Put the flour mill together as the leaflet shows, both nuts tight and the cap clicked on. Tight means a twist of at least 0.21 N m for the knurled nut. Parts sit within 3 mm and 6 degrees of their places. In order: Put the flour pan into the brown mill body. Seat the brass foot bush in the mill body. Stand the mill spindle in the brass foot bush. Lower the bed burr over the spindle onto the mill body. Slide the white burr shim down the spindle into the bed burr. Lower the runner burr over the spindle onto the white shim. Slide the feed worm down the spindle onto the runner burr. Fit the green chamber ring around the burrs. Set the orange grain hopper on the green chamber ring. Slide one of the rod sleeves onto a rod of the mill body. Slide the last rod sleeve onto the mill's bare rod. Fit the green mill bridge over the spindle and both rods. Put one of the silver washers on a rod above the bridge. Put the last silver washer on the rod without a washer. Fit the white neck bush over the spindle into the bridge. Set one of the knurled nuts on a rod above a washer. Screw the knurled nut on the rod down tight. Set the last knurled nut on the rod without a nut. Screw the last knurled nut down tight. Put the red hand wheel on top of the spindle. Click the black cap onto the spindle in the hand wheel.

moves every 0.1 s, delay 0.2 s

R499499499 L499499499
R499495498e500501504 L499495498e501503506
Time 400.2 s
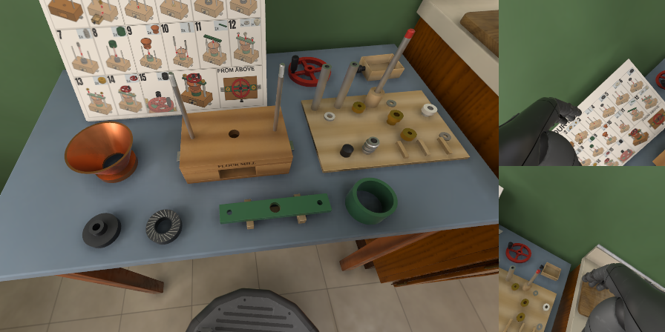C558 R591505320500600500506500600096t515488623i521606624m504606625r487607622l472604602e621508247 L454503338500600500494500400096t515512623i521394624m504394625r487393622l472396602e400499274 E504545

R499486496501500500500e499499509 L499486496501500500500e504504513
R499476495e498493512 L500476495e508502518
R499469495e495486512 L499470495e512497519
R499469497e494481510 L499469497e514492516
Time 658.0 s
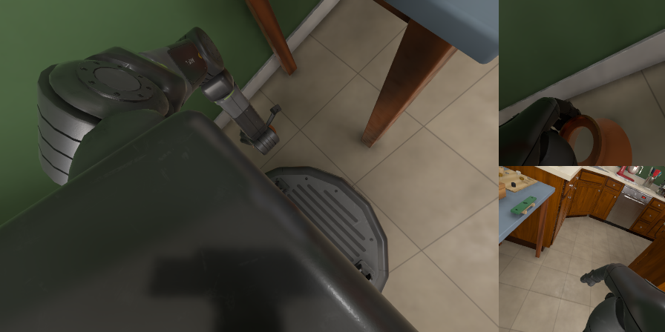C568 R583514234487597522587500550096t515488623i523603625m507606626r490540566l478539560e605518163 L424715294500600500589500455067t515495624i521411625m504413625r488416622l472416609e429599311 E549566

hold
L500498500
R498495498e499496498 L501495501e498496498
R498488498e497490497 L502489502e495489495
R497480497501500499500e495483496 L503482503501500499500e493481491
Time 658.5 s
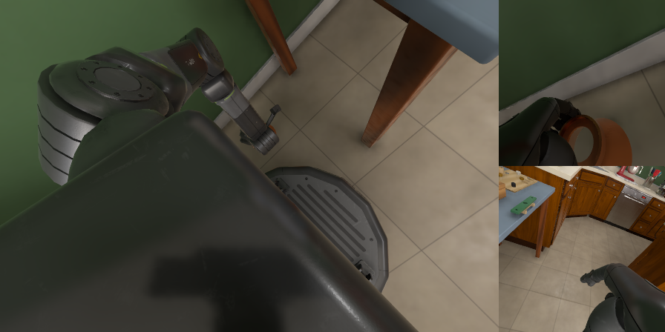C568 R583514234487597522587500550096t515488623i523603625m507606626r490540566l478539560e605518163 L423715294500600500589500455067t515495624i521411625m504413625r488416622l472416609e429599311 E549566

R497474497e495479497 L502477502e493474488
R497471497501500499500e494476498 L502472501e493470488
R498467498e494474500 L501468501e492467490
R500470499e493474497 L501469500500500500500e494469490
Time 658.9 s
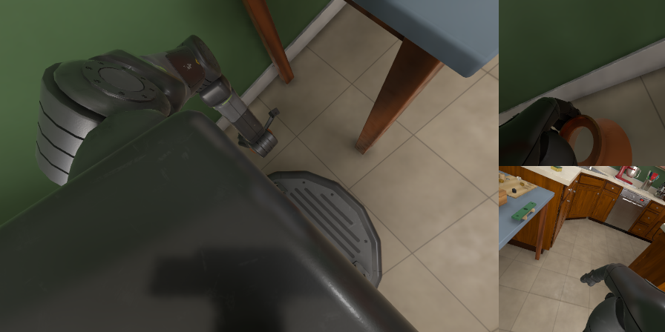C570 R587516236488596524587499549096t515488623i523603625m507606626r490540566l478539560e607521165 L430719301501600501588499453067t515495624i521411625m504413625r488416622l472416609e432602313 E549566

R500473500e493475495 L500473500e496471488
R500476500e492476493 L500475499e498473487
R499475499e492475494 L499475500e497472487
R499475499e492476493 L499474500e497472488
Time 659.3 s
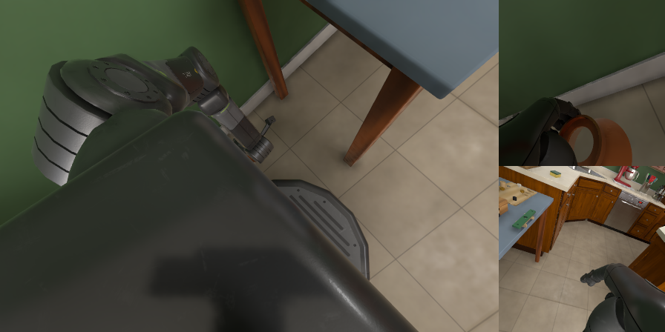C571 R592519240489596524588499547096t515488623i523603625m507606626r490540566l478539560e609526168 L437722308501600501588499452067t515495624i521411625m504413625r488416622l472416609e437606317 E549566

R500475500e492475494 L500474500e497472488
R500475500e492475494 L500473499e498472489
R500476500e492476493 L499475499e499474488
R500476500e492475493 L499476499e499474488
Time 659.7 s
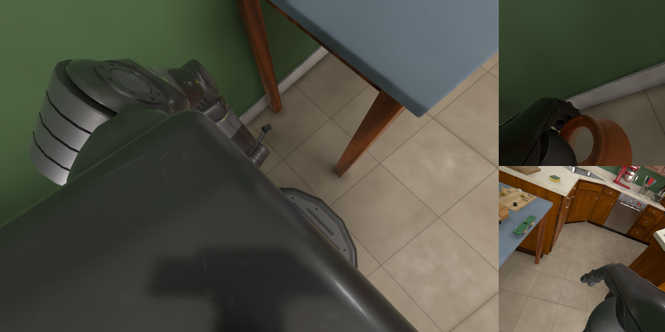C572 R599524245489597524589499546096t515488623i523603625m507606626r490540566l478539560e611529170 L445727316501600501587499451067t515495624i521411625m504413625r488416622l472416609e444608319 E549566

R500476500e492476494 L499476499e498475488
R500476500e493476496 L498474499e497474490
R500477500500500500500e493476496 L499475499t501479499i498513500m501506500e498474490
R500477500e493476495 L499476499e498475489
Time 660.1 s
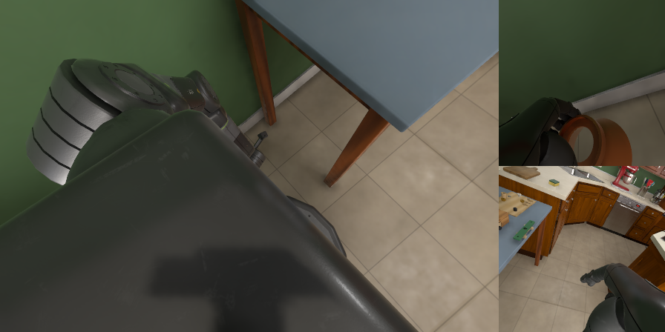C572 R605528250489596524589499545096t515488623i523603625m507606626r490540566l478539560e613532172 L451730321501600501587499450067t515495624i521411625m504413625r488416622l472416609e449610320 E549566

R500477500e493476496 L499475499500500501500e498475490
R501477500500500500500e494477497 L498475498e498475490
R500479501e494478497 L498477498e499477489
R501483501e494480496 L498482498499500500500e501480486
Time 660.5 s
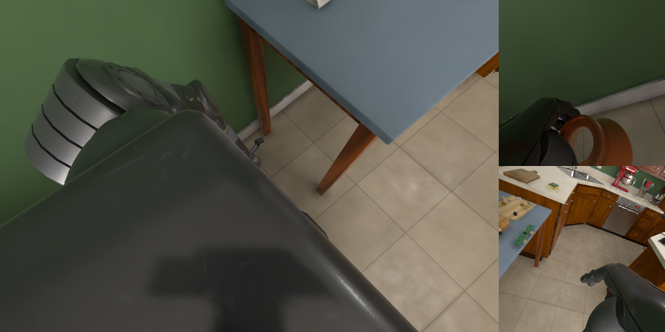C571 R610530253489597524589499545096t515488623i523603625m507606626r490540566l478539560e615536174 L456732325501600501586500449067t515495624i520411625m504413625r488416622l472416609e453613321 E549566

R501488501499500500500e496485497 L498487498e501485487
L499492498e501493492
R501499500 L498497499500500501500e499499497
hold
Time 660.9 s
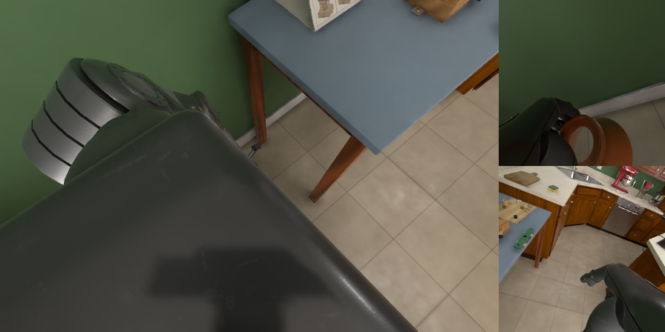C570 R614534257489597523590500545096t515488623i523603625m507606626r490540566l478539560e617538176 L459736328501600500586499449067t516495624i520411625m504414625r488416622l472416609e458615320 E549566

hold
hold
hold
B500498501
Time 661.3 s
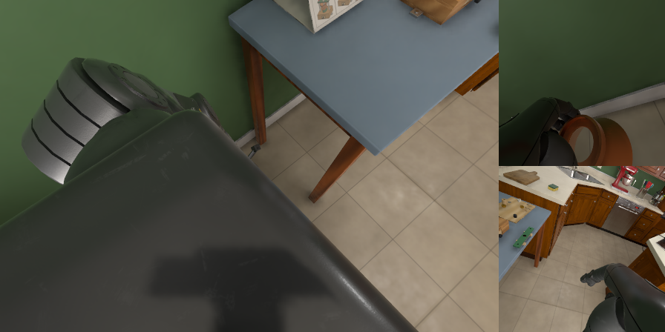C570 R614535257489597523590500545096t515488623i523603625m507606626r490540566l478539560e617537176 L459736328500600500586500449067t516495624i520411625m504414625r488416622l472416609e458615319 E549566

R499499500 B499491505
Lt499479498i500513500 B499480511
B498468518
R503500495501500501500 B497456523
